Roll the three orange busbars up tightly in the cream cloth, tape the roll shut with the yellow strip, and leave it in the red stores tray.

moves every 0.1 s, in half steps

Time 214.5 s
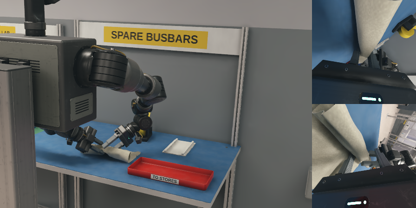C513 R446647626425558467474429435062e498567593 L446648630575558533526430566023e335593638

R501502497511500495500 L501498497488500503500
R503504497526498490500 L500498496474500510500
R506504499541498483500 L501498497461500516500
R505502502551500481500 L500500496451500518500e533436542
R504500505558502478500 L497500495442500522500
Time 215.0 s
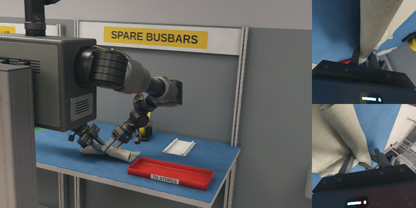C513 R447648626433573485468453418062e515568584 L446648629568572514532453582023e340583645

R505502506571500472500 L495500494430500530500
R503502507582500469500 L493500494419500535500
R502498508586500467500e551526434 L493498494413500536500
R501496506584500468500e534542436 L497494493415500535500
R499496507579500470500 L499492494424500531500
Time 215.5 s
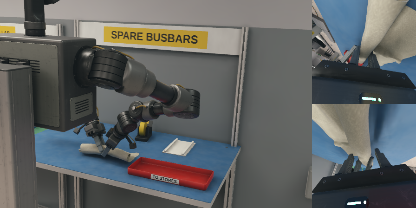C513 R447648628457576549467538414062e530574566 L444648627541576449534539586023e356572650

R498498505569500473500 L499494494431500527500
R499500503553500478500e494570443 L500494496447498520500
R500500500539502484460 L501494497465498514500
R500502500523502492460 L500496500483500506500
R498504501507500497460
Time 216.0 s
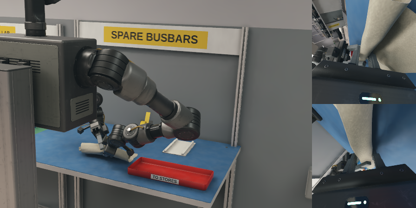C513 R448647629468559575474570434038e530589553 L445647627532558425526571566023e379571644

R496502502502500499460 L498498501500500500500
R496500502500500500490
R500500500500500500490
R500500500500500500490 L501500497
R500500500500500500490
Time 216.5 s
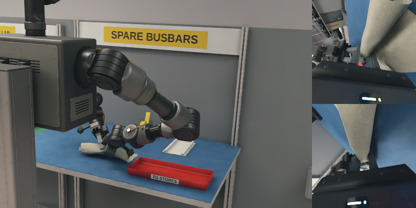C513 R448647629468559575474570434021e530590553 L444647627532558425526571566024e379571644

R498500501500500500490
R498500501500500500490
hold
hold
hold
L499498498499500498539
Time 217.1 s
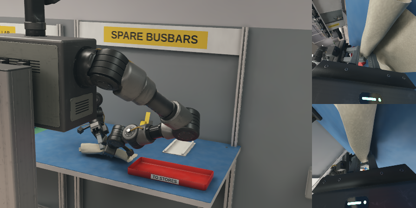C513 R448647629468558575474570434021e530590553 L444647627532558425526571566024e379571644

hold
hold
hold
hold
hold
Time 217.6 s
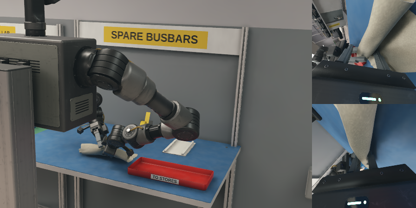C513 R448648629468559575474570434020e529590553 L444647627533557425526571566063e378571645

R499496498497500503500 L499502498504500500500
R497498499485500507500 L497504499515502495500
R497498497471500513500 L497506499532502488500
R497498497454500519500e507434554 L495506503548500480500
R496498495441500525500 L495502509561498474500
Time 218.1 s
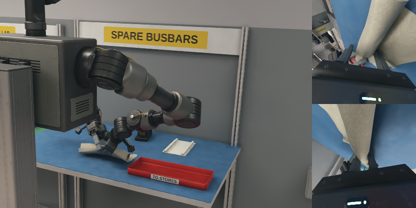C513 R447648629460573555468545417020e531581561 L444648627539573444533546582063e364573648

R497500495429500528500 L498500510572500471500e403502514
R499502489419502531500 L502500508582500467500e417506505
R502498490416502532500 L507498506585500465500
R499496489412500534500 L508498503585500465500
R497496495428502529500 L504498505573500468500
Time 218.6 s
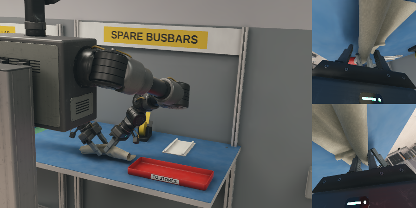C513 R447648626437577494466466413020e521569578 L445648629564577503535467588063e343578648

R495496494437502525500 L502498504563500473500e454562462
R496498495447502520500e412488558 L503498501556498478500
R498500496459500517500 L502500499544498482500
R500496500473500513500 L500502500532500488460
R498498501487502506500 L501502502517500494460
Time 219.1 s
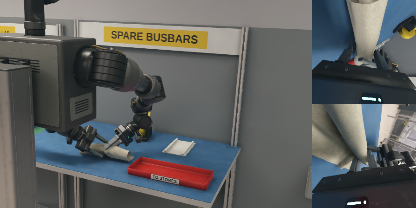C513 R446647626426558467474430434020e497567593 L445647630574560531527432568063e334593637

L503502501507500497460
hold
L501500497500500500490
L499500498500500500490
L500498500500500500490
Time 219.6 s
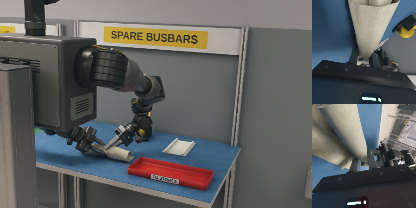C513 R446647626425558467473429435020e496567593 L445648630575558533526429566035e334595636

L500498500500500500490
L500498500500500500490
L502498499502500499490
L500498500502500499490
L500498500500500500490
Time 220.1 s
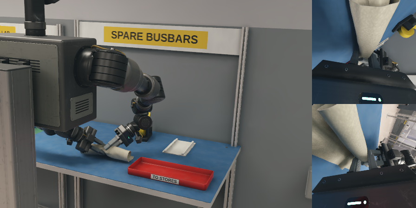C513 R446647626425558467474429435020e496567593 L445648630575558533526429566024e334595636

hold
hold
hold
L500498500
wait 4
R500498496
hold
R498498496
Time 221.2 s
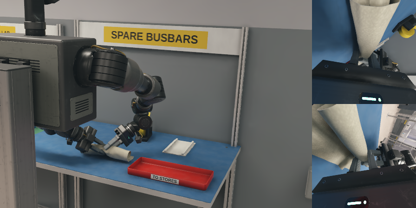C513 R446647626425558468473429435020e497567593 L446647630575558532526430566024e334594636

hold
hold
R499498498500498500540
R499498498500498500540
R498498496498500501539 L500498500
hold
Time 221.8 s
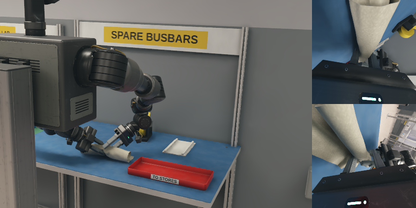C513 R446647626425558467474429435052e497567593 L446647630574558533526429566024e334594636

R502500499
hold
R499502498506498499500 L500498500494500501500
R498506496519498493500 L501498497481500507500
R502508495534500487500 L501498497468500512500
